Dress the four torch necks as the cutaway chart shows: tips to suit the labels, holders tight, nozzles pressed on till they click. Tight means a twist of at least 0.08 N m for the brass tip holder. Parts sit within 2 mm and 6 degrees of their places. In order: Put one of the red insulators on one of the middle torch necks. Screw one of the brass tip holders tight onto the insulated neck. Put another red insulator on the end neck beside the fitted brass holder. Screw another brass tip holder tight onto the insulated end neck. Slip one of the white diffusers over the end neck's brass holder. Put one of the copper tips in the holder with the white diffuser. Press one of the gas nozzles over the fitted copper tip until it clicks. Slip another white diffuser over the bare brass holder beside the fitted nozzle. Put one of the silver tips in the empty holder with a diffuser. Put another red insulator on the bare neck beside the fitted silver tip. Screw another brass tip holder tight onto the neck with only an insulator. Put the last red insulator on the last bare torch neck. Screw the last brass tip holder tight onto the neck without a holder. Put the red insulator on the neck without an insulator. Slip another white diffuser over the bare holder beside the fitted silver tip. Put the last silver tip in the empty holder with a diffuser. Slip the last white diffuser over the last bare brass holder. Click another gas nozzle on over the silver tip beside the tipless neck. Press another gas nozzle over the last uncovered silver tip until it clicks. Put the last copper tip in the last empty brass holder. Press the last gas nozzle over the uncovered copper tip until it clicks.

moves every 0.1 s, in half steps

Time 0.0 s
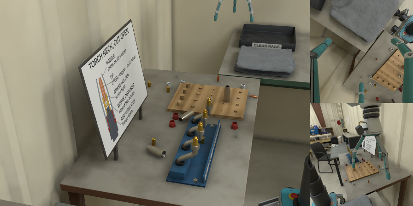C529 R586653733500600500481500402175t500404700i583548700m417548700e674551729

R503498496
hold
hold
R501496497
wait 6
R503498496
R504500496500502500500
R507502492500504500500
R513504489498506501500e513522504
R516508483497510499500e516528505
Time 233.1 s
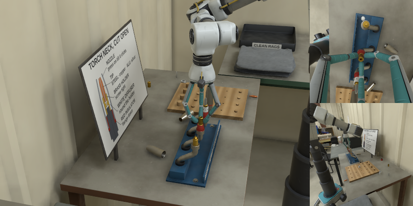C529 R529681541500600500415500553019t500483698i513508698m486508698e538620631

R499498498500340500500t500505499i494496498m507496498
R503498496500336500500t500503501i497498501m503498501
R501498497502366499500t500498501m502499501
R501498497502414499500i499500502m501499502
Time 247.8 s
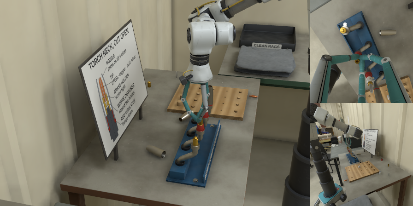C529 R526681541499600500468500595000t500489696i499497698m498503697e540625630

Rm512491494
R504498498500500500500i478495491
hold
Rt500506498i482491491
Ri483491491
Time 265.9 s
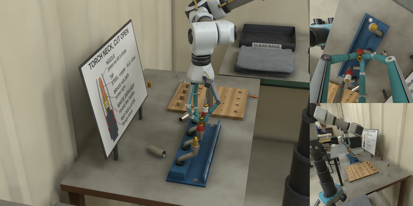C529 R528681541500600500406500533007t500484698i507504698m497505698e537619631

hold
Rm510484493
hold
hold
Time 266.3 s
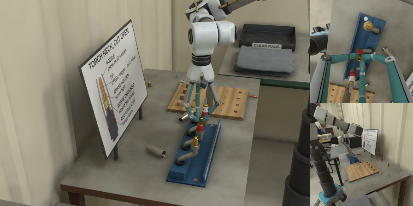C529 R528681541500600501413499549006t500484698i505503698m497505698e537620630

Rm509483493
R504498498500504500500e500494509
R504498498500518500500t500514495i488495494m509482493e502496508
R504498498498532501500
R504498498498542501500m508481493
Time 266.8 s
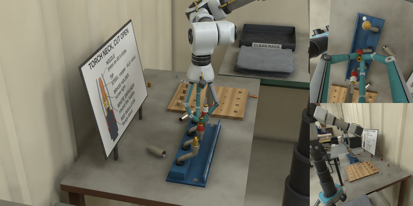C529 R528681541500600501416499555006t500484698i505503697m497505698e537620630

R504498498500542500500
R504498498500532500500
Rt500514496i489496496m507480494
Rt500516495i490497496m507480493
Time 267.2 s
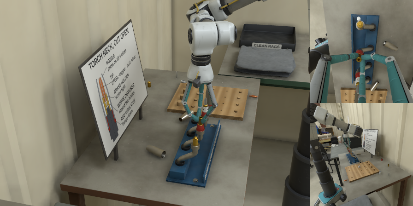C529 R527681541500600500428499570005t500484698i504502697m497505698e538621630

hold
hold
R506498499500502500500
R504498500500514500500
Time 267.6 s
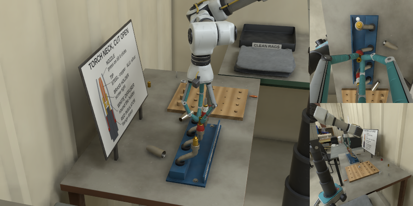C529 R527681541499600500430499571004t500486698i503503697m497506698e538621630

R504498500500528500500
R506498499500538500500
R507498501500542500500
R507498501500532500500
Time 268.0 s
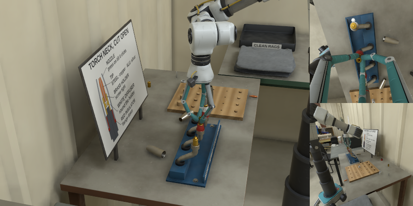C529 R527681541499600500444500583004t500486698i504502697m497506698e539623630

hold
R506498499
hold
Rt500513496i490499497m507479493
hold
R506498499502502499500
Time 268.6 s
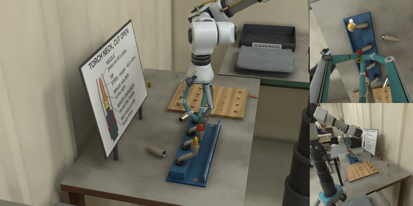C529 R527681541499600500449500586003t500486698i504502697m498506698e540624630

R506498499502512499500
R506498499500522500500
R506498499500530500500
R506498499500532500500
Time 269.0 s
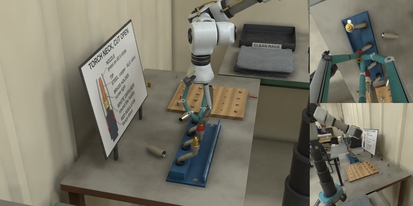C529 R527681541499600500457500590003t500486698i504502697m498506698e540625630

R506498499500524500500
Ri490500496
Rt500516494i487494494m507481494
Rt500512496m513488493
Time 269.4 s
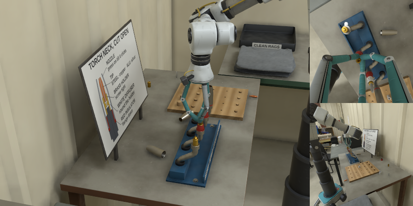C529 R527681541499600500467500594000t500489697i503500696m500504697e541626630

hold
Rm511490494
R504498498500500500500m511489494
hold
Rt500511497i487496495m512489494
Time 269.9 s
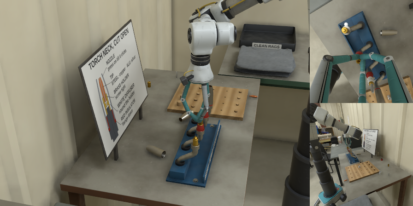C529 R527681541499600500468500595000t500491697i503496696m503503696e541626629

hold
Ri487499495
R502498499500500500500t500510497i486498495m510488494
Ri486499495
Rt500510496
Ri487500495
Rt500509496
Ri488501495
Rt500508496i488502496m509488494
Rt500508496m508488494
Rt500507497
